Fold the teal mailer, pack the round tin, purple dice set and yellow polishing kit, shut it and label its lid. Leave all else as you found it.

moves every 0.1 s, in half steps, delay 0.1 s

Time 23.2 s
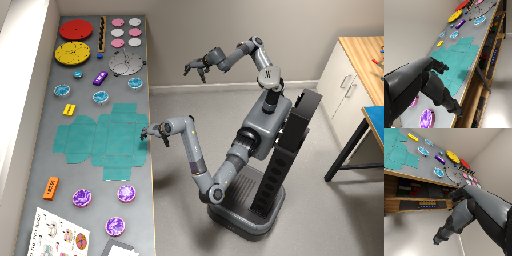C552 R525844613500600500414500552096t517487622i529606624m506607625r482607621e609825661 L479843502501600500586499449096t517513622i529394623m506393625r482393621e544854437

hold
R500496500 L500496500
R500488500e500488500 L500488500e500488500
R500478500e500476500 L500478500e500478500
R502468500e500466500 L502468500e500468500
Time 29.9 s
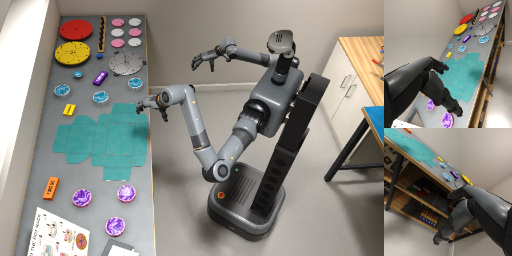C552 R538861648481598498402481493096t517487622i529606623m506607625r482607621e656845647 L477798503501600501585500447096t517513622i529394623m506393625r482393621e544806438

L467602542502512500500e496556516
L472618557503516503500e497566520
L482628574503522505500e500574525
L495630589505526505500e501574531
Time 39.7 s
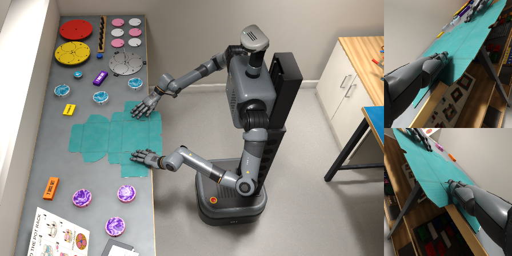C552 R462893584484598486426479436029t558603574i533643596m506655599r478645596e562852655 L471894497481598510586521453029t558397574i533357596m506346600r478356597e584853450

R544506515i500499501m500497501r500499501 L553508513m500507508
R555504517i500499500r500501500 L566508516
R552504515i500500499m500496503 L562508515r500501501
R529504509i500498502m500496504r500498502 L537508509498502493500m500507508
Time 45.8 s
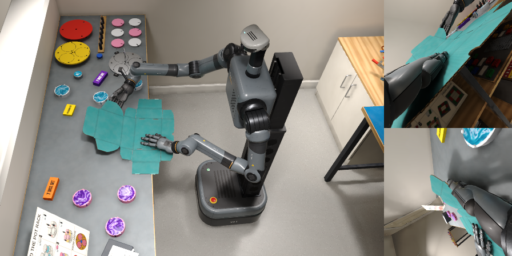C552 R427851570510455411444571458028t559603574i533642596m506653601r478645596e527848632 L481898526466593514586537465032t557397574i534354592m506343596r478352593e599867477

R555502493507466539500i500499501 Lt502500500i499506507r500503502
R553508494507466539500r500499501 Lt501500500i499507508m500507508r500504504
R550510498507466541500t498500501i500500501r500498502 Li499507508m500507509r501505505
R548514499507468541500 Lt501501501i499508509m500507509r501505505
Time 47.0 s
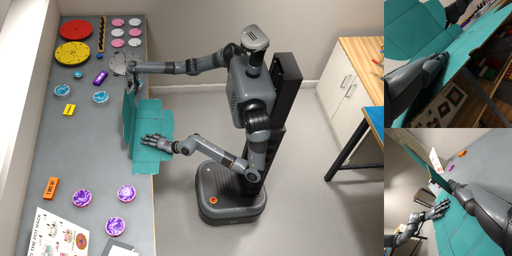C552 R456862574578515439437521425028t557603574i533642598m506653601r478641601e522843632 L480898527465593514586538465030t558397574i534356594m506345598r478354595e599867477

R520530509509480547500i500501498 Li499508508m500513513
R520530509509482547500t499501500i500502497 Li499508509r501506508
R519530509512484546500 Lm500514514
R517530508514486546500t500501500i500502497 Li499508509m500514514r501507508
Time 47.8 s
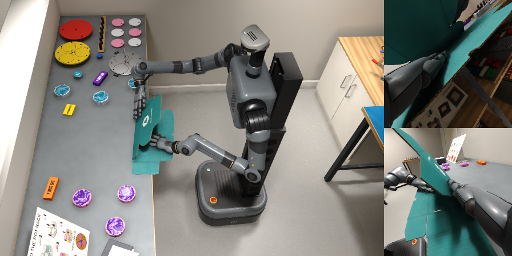C552 R464876579557574465453495412028t559603574i533642598m506653601r478641601e532848639 L480898527465593514586538465029t558396574i533356595m506346599r478354596e599867477

R504530507509488533500t501500500i500502497 Lm500515515
R502524507507490524500t499500500i500502497 Lm500515515r501507507
Ri500500498 Li499509509
Ri500500499 Lm500516514r501507507
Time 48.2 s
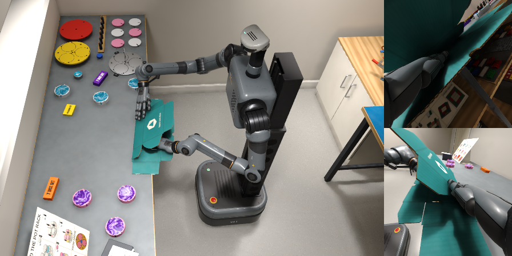C552 R465882581539588473463489408029t558603574i534645594m506653601r478641601e537850642 L480898527464592514585538465028t558396574i533357596m506346601r478356597e599867477

Ri500500498 Lm500515514
Ri500500498 Lm500515514r501506507
R497496495500504484500t499501500i500501497 Lm500515514r501507507
R492478490496512464500i500500497 Lr501506507
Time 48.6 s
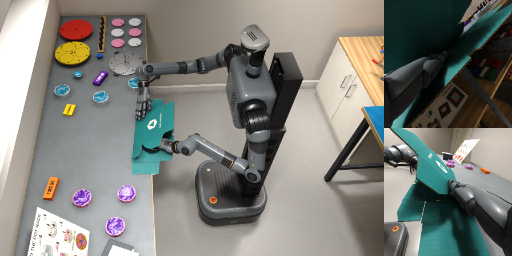C552 R465882581541587473462489408029t558603574i534645594m506653601r478641601e536849642 L480897527464592514585538465028t558396574i533357596m506347601r478356597e599867477

R486468488491516451500t500500501i500501496
R484466490488516446500i500500498 L507536498494500482500
R478468489488516448500t501499501i500498503
R470472489487516450500t499500500i500497505 Lr501505506
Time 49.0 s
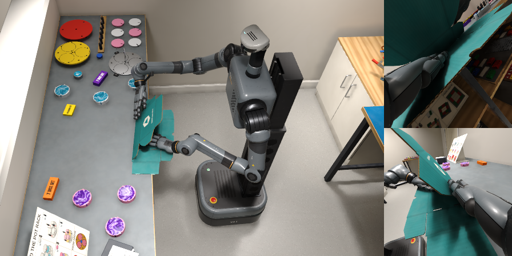C552 R464875579562569463451497413030t558603574i534646591m506653601r478641601e530847638 L480897527464592514585538465028t558396574i533357596m506347601r478356597e599867477

R451480488486522456500t501500500i500499503 Li499508509r501505505
R431486488488530466500i500499502 Lr501507507
R443490523498526491500 Lr501508508
R479496577511512523500 L507534496i499508508m500516514r501505505
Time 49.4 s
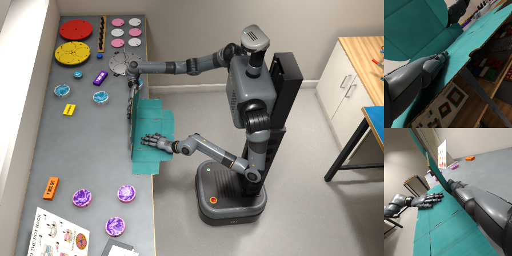C552 R454869576572542445437507422029t558603574i533644595m506653601r478641601e522843631 L480897527464592514585539465028t558396574i533357596m506347601r478356597e600867477

R507498617518502543500 L509508496i499507508
R515498625519498548500t500500499e555496581 L507466498
R523494610523498549500 L499436496494506484500i499509508m500515513
R535488586529500550500 L488420491493520486500i500500499m500508508r500498498e433484445
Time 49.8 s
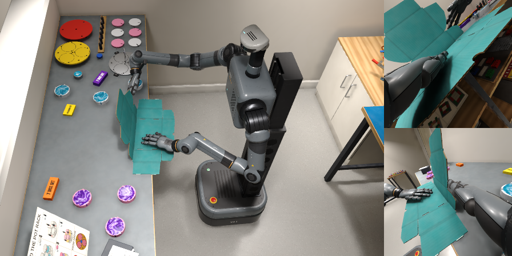C552 R453869601553568449433497426028t558603574i533643596m506653601r478641601e533842649 L481892526469594513587533464020t558396574i533363603m506358611r479360602e596866474

R549484555535504552500 L481422485491534486500i501494493m500492494r500496496e411468423
R562478523539506552500 L478432482487544485500m500489491r500496496e397452414
R571476505542508555500 L472436479487552487500i501495495m500491491r500498497e390438418
R576476500544508556500 L468436478487556485500t501500500m500493492e390430437
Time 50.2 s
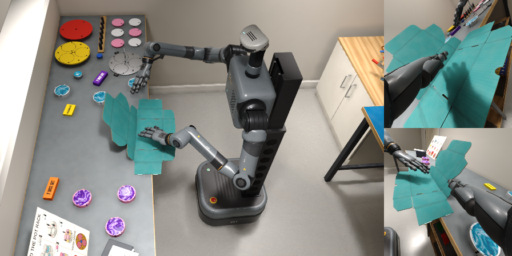C552 R462867611524591467433491426029t558603573i533643596m506653601r478641601e551843660 L478879524480597511579523443023t558396574i533360599m506354609r478357599e581860461

R564478499536506546500e604500521 L466434478487556485500r500499499
R533488498519502525500e554502505 L466434478487558485500t501501500
L471448483491546487500t501501500
L481472491496524493500t499500500
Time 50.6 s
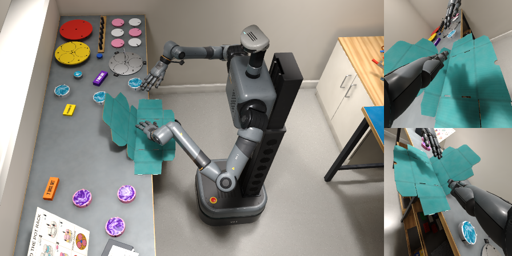C552 R473862612491599491433487427029t558603573i533643596m506653601r478641601e572843665 L471863518496600506545507411028t559397574i533357597m506348601r478356597e553842451

hold
hold
R504498499
hold
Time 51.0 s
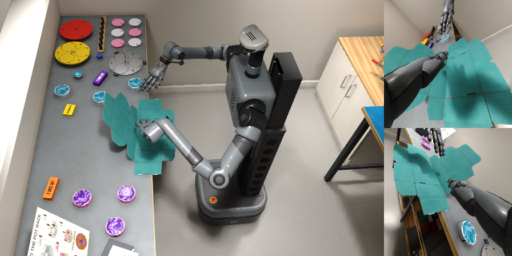C552 R473863612492599491433488427029t558603573i533643596m506653601r478641601e572843665 L470861517498600505540505408028t558397574i533357597m506348601r478356597e552841451

L498502501
L498502501
L498502501
hold
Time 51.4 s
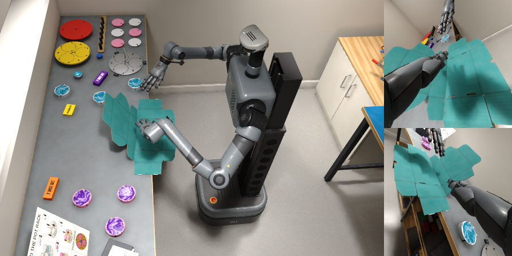C552 R473863612492599491433488426029t558603573i533643596m506653601r478641601e572843665 L469862517498600505540505409028t558397574i533357597m506348601r478356597e552841451

hold
hold
Rt502499501i500499501
Rt520481510i500497503m500498502
Rt527446528i499492507m500493504r500498501
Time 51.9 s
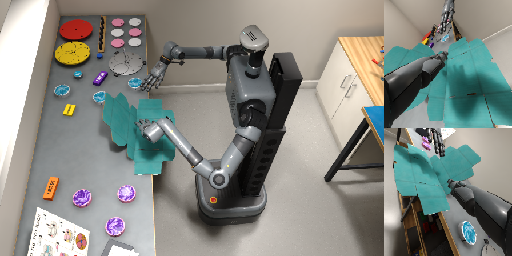C552 R473863612492599491433488426032t564599576i533642597m506652602r478641601e572843665 L469862517498600505540505409028t558397574i533357597m506348601r478356597e551841451

Rt504409540i499491508m500484506r501494502
Rt457391529i499491506m500485503r501493502
Rt438413509r501492500
Rt452449492m500495499r500497499
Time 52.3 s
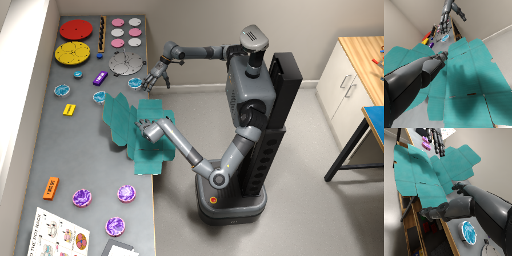C552 R473863612492599491433488426096t556498619i532631605m506636608r479634605e572843665 L469862517498600505540505409028t558397574i533357597m506348601r478356597e552841451

Rt475478489m500496500r500498499
Rt489489491
Rt495497496
Rt498499498 Lt502501501
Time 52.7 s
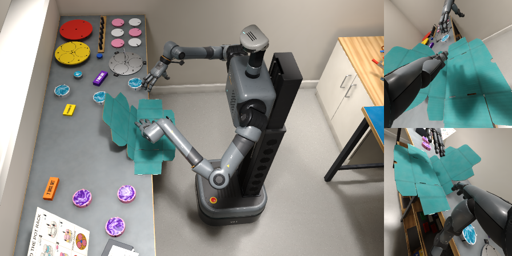C552 R473863612492599491433488426096t518464608i532630606m506631607r480630604e572843665 L469862517498600505540505409028t558397574i533357597m506348601r478356597e552841451

Lt519516508i500503502m500502501
Lt528550526i499507506m500508505r500503503
Lt508587539i499510507m500513505r501507505
Lt462609532i499509506m500516504r501512506
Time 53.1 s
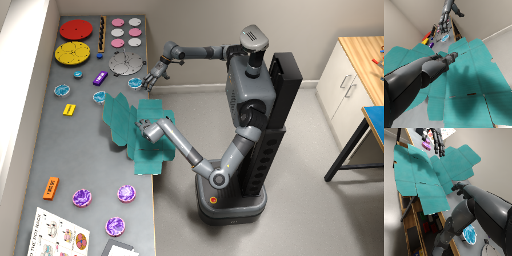C552 R473863612492599491433488426096t517464607i532630606m506631607r480630604e572843665 L469862517498600505540505409052t583426590i533362601m506353605r478357599e552841451

Lt438591511i499506504m500510501r501507503
Lt451554494
Lt472525489m500503500r500502500
Lt488510492
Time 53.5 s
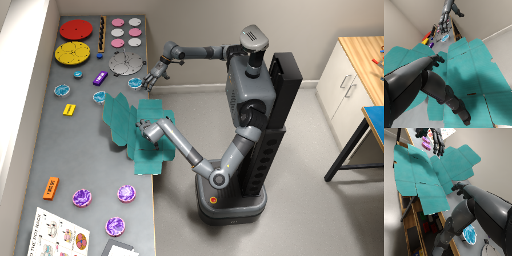C552 R473863612492599491433488426096t517464607i532630606m506631607r480630604e572843665 L469862517498600505540505408096t524533610i532370606m506367608r479367603e552841451

Lt493504496m500502500
Lr500501500
hold
L499504506500502500500t499495504i499505505m500506505r501505505
L495512521498506500500t500492508i499510509m500511509r501510509
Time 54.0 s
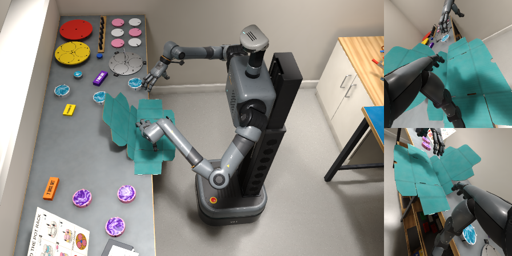C552 R473863612492599491433488426096t517464607i532630606m506631607r480630604e572843665 L469862517498600505540505409096t517537606i532370606m506369608r480369604e552841451

L491520531498510500500t500489509i499513510m500512510r501512510
L490522535498512500500t500489507i498514510m500512509r501513509
L490522535498514500500t500488506i498514509m500513508r501513508
L490522533498514500500i499513507m500513506r501512506
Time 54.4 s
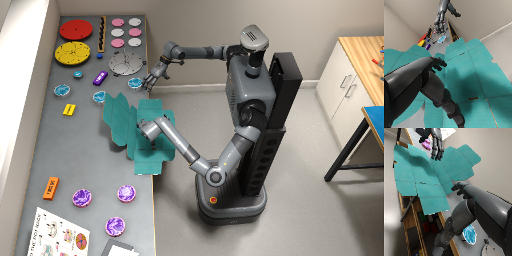C552 R473863612492599491433488427096t517464607i532630606m506631607r480630604e572843665 L467866524499600503532504405096t517524616i530385619m506384620r481384616e546842456

L490520535500512502500t500495502i498515504m500513503r501512504
L490522535500512502500t500498500i499508502m500511501r501511502
L492522535498512500500t500497501i500502500m500506500r501507501
L490522533498512500500t500494503i500501500m500503500r500504500
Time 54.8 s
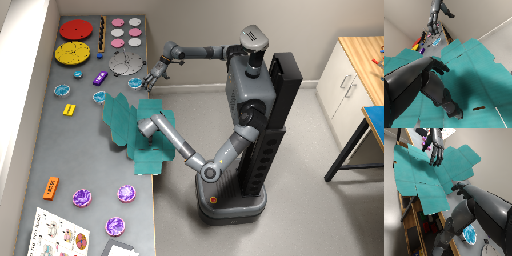C552 R473863612492599491433488426096t517464607i532630606m506631607r480630604e572843665 L465870531499600503524503403096t517517620i528401625m506399624r482398621e543842460

L490520535498512500500t500490504
L490522535498512500500t500490503
L490522535498512500500t500496501i500504501m500503500
L492522535498514500500t500498500i500501500m500501500
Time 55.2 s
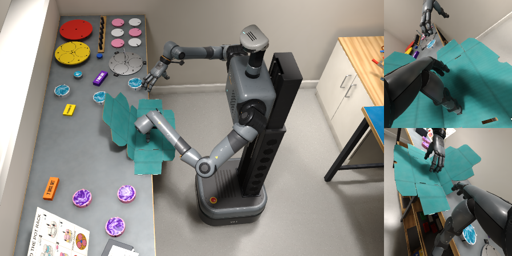C552 R473863612492599491433488426096t517464607i532630606m506631607r480630604e572843665 L463875538500600501515501401090t517508623i528402625m506401624r483402621e537841466

L493520527500510500500t499499500i500499500
L497522514500504500500m500499500
L500522502i500499500
L500522498
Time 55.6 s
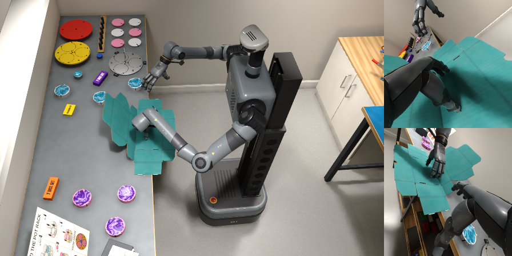C552 R473863612492599491433488427096t517464607i532630606m506631607r480630604e572843665 L462880544501600500508500400087t517505624i528402625m506402624r483402621e534841471

L500516498
L500516498498500500500m500499501
L495516497
L487516495499496498500t501499500
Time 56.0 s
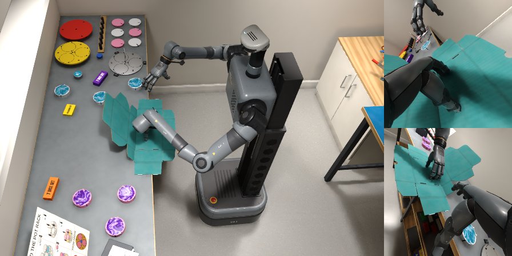C552 R473863612492599491433488426096t517464607i532630606m506631607r480630604e572843665 L462882544499600501508501400087t517506624i528402625m506403624r483402621e535842471

L477516494499494498500
L471516493496492499500m500499502
L469516493496492499500t499498500
L471516491499492498500t498498500
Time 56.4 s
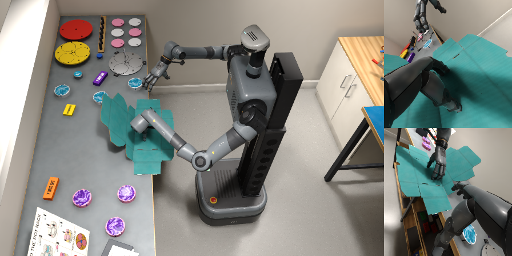C552 R473863612492599491433488427096t517464607i532630606m506631607r480630604e572843665 L458882544499600501511501401088t518506623i528402625m506401624r483402621e533841473

L478516491
L487518493496496499500
Lt498499500
Lm500502501
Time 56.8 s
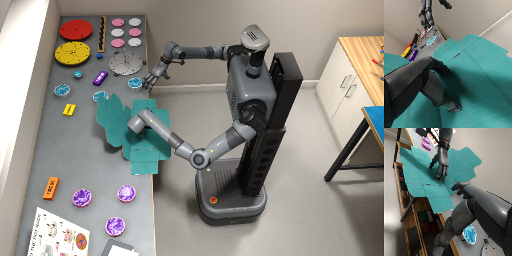C552 R473863612492599491433488427096t517464607i532630606m506631607r480630604e572843665 L454881543499600502514502401088t518505623i528402625m506400625r483402621e531840474

hold
R515512508493498504500t499505504i499495505m500495505r501495505 L497508495t498501501i500498500m500501501r500498500
R556534522475494519500t499508508i499489509m500489509r501490509 L497490495
R586556521469494526500t500512509i499488510m500488510r501489509 L499478512t498502500i500499500
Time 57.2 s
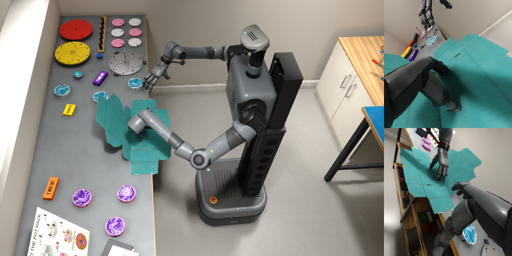C552 R475863613490599489434485426096t517465607i532629607m506630608r480629605e574843665 L454881543499600501514501401088t517505624i528401625m506400625r483401621e531840474

R585568498476498521500t500513508i499488509m500488509r501488509 L505474548498502500500t500501500m500501500
R575578469485498513500t500503502i500499500m500500499r501495504 L504486577t501500500m500500499
R565586450490498506500t500508504i500497501m500499499r500496503 L494502585500504500500m500499499
R561590445493498504500t500496498i500496502m500496502r500497502 L490516569t501500500
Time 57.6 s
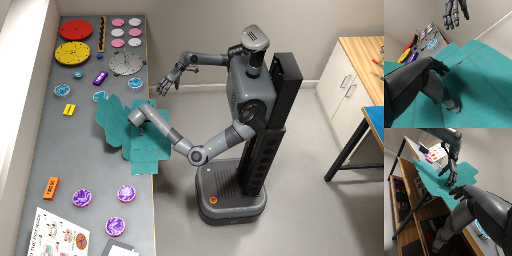C552 R493880610476592470441461429096t517477617i530617617m506618617r481616616e607848651 L454878554500600500513500401089t516506624i528400625m506401625r483400621e527837482

R563588443493498504500t500499499i500497502m500497503 L496524534
R565586444494498507500i500497502m500497503 L502530507500500500500
R565586442494498507500t500502500m500498501e547500452 L501532496
R550576436492498506500t500504501i500499501m500498501e530506454 L501534496
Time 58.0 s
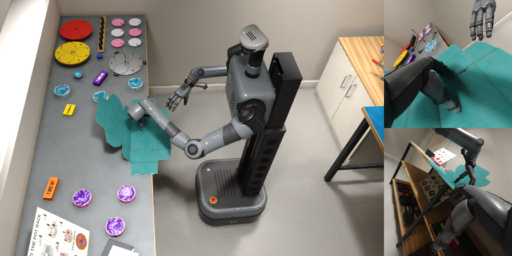C552 R507899597472589465444455431096t517477617i530613619m506615620r481613618e619848641 L453882561499600501512501401090t516506624i528400625m506400624r483400621e526838486

R522558427490498506500t500506503i500498501m500497501e507518461 L501534496
R492538412488498505500t500501501i500501500m500499501e487530462
R467518399488498507500t500505502i500498501m500499501e469542460
R454506392487496509500t500499499i500500501m500501500e459546457 Lt501498501m500499502
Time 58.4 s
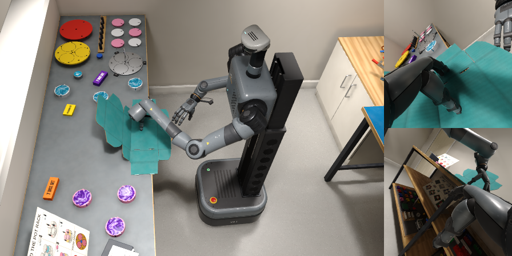C552 R512909582468585459447448433096t517482619i530612620m506612621r481613618e619851634 L453882561498600501512502401091t516508623i528400625m506401623r483400621e526838486

R450504391487496509500t500499499i500500501e453546454
R461492413492498508500i500501500 Lt501497500
R486468457497500503500t500499500 Lm500498502
R502450492500500498500 Li500500499m500498502
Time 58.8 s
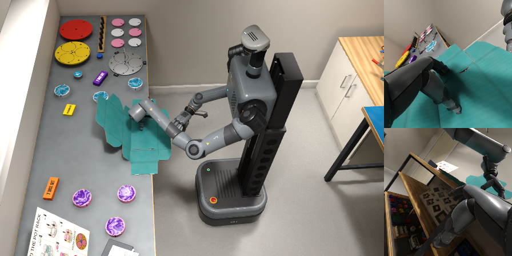C552 R503909560463579452452439437096t517482618i530613621m506613621r481613618e610860625 L453882561498600502512502401091t516508623i528400625m506401624r483400621e526838486

R505444503 Lt501496501
R501444504503500497500
R493444504503500497500 Lm500498503
R483444504503498497500e490504506 Lt502495502i500500501
